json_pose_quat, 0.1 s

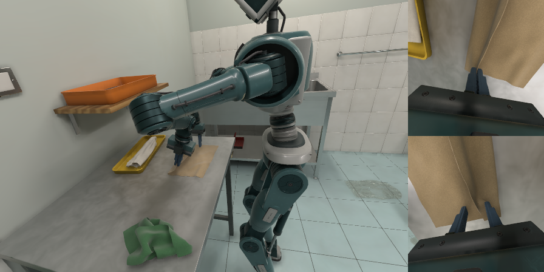R 403 -117 842, 1 8 -100, 100 -2 0, 40. L 411 119 876, 34 0 -94, -94 1 -34, 2. Base. Camera 66 767 1330, 28 -86 -42, -96 -26 -10
{"right": {"position": [0.403, -0.117, 0.842], "rotation": [0.026, -0.714, -0.699, -0.030], "gripper": 0.040}, "left": {"position": [0.411, 0.119, 0.876], "rotation": [0.123, -0.692, 0.701, -0.122], "gripper": 0.002}, "base": [0.000, 0.000, 0.000]}

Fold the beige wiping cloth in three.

{"left": {"position": [0.410, 0.119, 0.876], "rotation": [0.125, -0.692, 0.700, -0.124], "gripper": 0.001}}
